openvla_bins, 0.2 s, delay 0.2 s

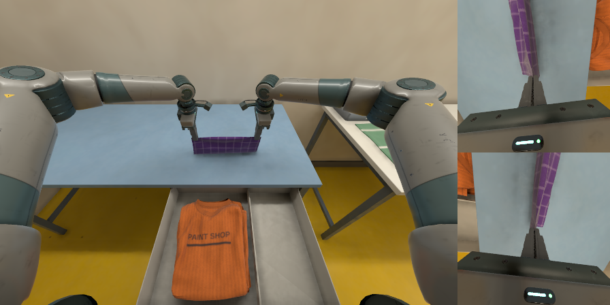R 138 -77 745, 0 57 82, -1 -82 57, 2. L -163 -74 743, -1 57 82, 2 82 -57, 2. Base. Head 0 45. Camera 1422, 0 -70 -71

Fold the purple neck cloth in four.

128 145 126 137 129 128 0 128 145 127 138 126 128 9 128 128 128 128 128
